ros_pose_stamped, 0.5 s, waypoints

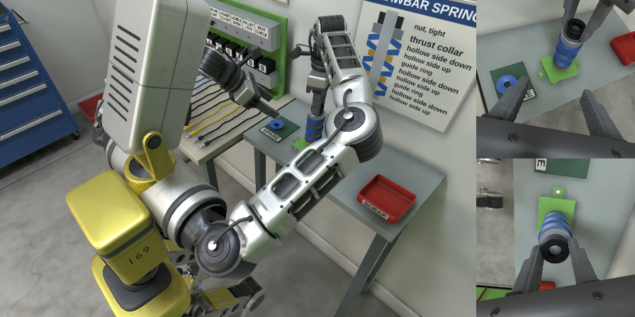R 509 -59 164, 0 0 -100, 94 35 0, 33. L 413 28 176, 59 -39 -70, -56 -83 0, 68. Base. Camera -76 -443 676, 42 55 -72, 75 -66 -7
right_pose: {position: {x: 0.5090, y: -0.0590, z: 0.1638}, orientation: {x: 0.572, y: 0.821, z: -0.002, w: 0.002}}
right_gripper: {position: 0.0330}
left_pose: {position: {x: 0.4130, y: 0.0282, z: 0.1757}, orientation: {x: 0.883, y: -0.269, z: 0.369, w: 0.110}}
left_gripper: {position: 0.0681}
base: {forward: 0.0000, left: 0.0000, turn_left: 0.000}

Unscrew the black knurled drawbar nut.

right_pose: {position: {x: 0.5095, y: -0.0565, z: 0.1629}, orientation: {x: 0.013, y: 1.000, z: -0.001, w: 0.003}}
right_gripper: {position: 0.0231}
left_pose: {position: {x: 0.4133, y: 0.0283, z: 0.1761}, orientation: {x: 0.883, y: -0.269, z: 0.369, w: 0.110}}
base: {forward: -0.0002, left: 0.0000, turn_left: 0.000}
